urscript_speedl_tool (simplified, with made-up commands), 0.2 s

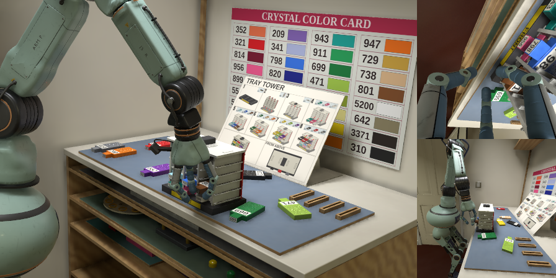R -11 458 1183, 15 98 13, 74 -19 64, 37, tips 0 -26 146, 23 13 147, -23 13 147. Base. Camera 527, 1 26 97, 100 -5 0

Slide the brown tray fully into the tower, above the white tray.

speedl(in_tool([-0.003, 0.035, 0.006, 0.00, 0.00, 0.00]), a=5)
rq_move(188)
set_thumb([0.000, 0.000, 0.000])
set_index([0.001, 0.005, 0.000])
set_middle([0.000, 0.000, 0.000])
set_base([0.000, 0.000, 0.00])
